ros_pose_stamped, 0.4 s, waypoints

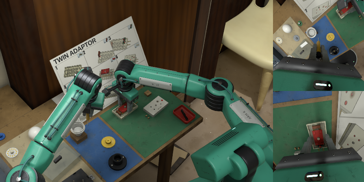R 748 6 29, 1 0 -100, 94 34 1, 43. L 637 204 207, 20 -2 -98, -52 -85 -9, 13. Camera -382 518 1493, 60 -30 -74, -43 -90 2
right_pose: {position: {x: 0.7483, y: 0.0057, z: 0.0294}, orientation: {x: 0.573, y: 0.819, z: 0.002, w: 0.003}}
right_gripper: {position: 0.0434}
left_pose: {position: {x: 0.6367, y: 0.2045, z: 0.2072}, orientation: {x: -0.957, y: 0.273, z: -0.102, w: 0.020}}
left_gripper: {position: 0.0131}

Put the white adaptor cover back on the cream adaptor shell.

right_pose: {position: {x: 0.7455, y: -0.0153, z: 0.0502}, orientation: {x: 0.573, y: 0.818, z: 0.029, w: -0.041}}
right_gripper: {position: 0.0764}
left_pose: {position: {x: 0.6366, y: 0.2043, z: 0.2074}, orientation: {x: -0.956, y: 0.273, z: -0.102, w: 0.020}}
left_gripper: {position: 0.0000}
